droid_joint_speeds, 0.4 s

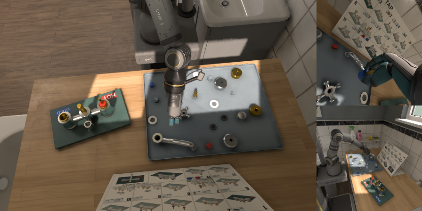R joints 42 15 54 121 -63 28 73, 498 38 951, 0 0 -100, 97 -24 0, 19, tips 12 22 104, 20 54 105, 6 54 105. Torso joints 537. Base. Camera 747 -16 1600, -42 0 -91, 7 100 -3

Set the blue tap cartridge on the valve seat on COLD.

[0.54, -0.23, -0.09, 0.04, 0.58, -0.17, -0.63, 0.95, 0.004, -0.001, 0.002, 0.000, 0.000, 0.000, 0.000, 0.000, 0.000, 0.000, 0.000, 0.000, 0.000]
